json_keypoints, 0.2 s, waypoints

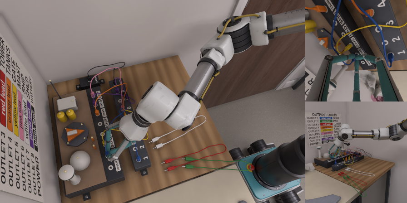R 783 -210 79, 53 3 -84, -40 89 -22, 2, tips 0 -10 199, 1 0 197, -9 8 200. Base. Camera 756 39 802, -20 -47 -86, -95 32 5
{"arm": {"points": [719.0, -213.9, 180.3, 787.5, -219.7, 81.4, 778.7, -200.2, 76.6], "thumb": [0.0, -9.8, 198.8], "index": [0.8, 0.4, 196.7], "middle": [-8.7, 7.5, 199.7]}, "base": [0.0, 0.0, 0.000]}

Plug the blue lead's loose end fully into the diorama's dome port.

{"arm": {"points": [719.0, -214.2, 177.3, 787.7, -221.4, 78.3, 777.8, -199.4, 73.0], "thumb": [0.0, 3.6, 193.9], "index": [-9.2, -5.2, 192.1], "middle": [9.2, -5.8, 190.9]}, "base": [-0.1, -0.1, 0.000]}
